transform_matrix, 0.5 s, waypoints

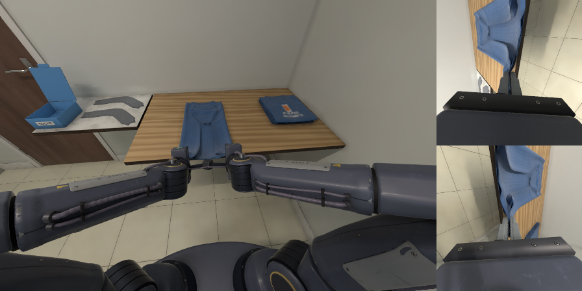R 420 -90 126, 80 0 -60, 60 0 80, 4. L 421 77 126, 80 0 -60, -60 0 -80, 3. Base. Head -6 45. Camera 52 -9 555, 70 -8 -71, -11 -99 0
right matrix: -0.005 0.604 0.797 0.420 1.000 0.003 0.004 -0.090 0.000 0.797 -0.604 0.126; gripper: 0.004
left matrix: 0.001 -0.604 0.797 0.421 -1.000 -0.002 0.000 0.077 0.001 -0.797 -0.604 0.126; gripper: 0.003
base: 0.000 0.000 0.000
head: -0.106 0.787

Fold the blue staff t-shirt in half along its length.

right matrix: -0.006 0.724 0.690 0.392 1.000 0.005 0.004 -0.090 0.000 0.690 -0.724 0.154; gripper: 0.001
left matrix: 0.000 -0.722 0.692 0.393 -1.000 0.001 0.001 0.077 -0.001 -0.692 -0.722 0.154; gripper: 0.000
head: -0.104 0.786
